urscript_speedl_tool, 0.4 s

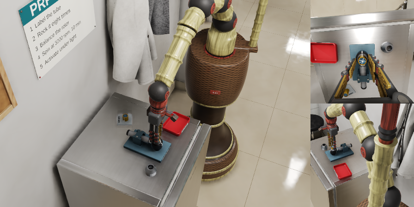R 28 1227 1036, 0 100 1, -45 0 -89, 42. Base. Camera 1336, 1 70 71, 100 -2 0

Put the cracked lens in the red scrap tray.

speedl(in_tool([0.000, 0.000, 0.000, 0.00, 0.00, 0.00]), a=5)
rq_move(218)
set_base([0.000, 0.000, 0.000])
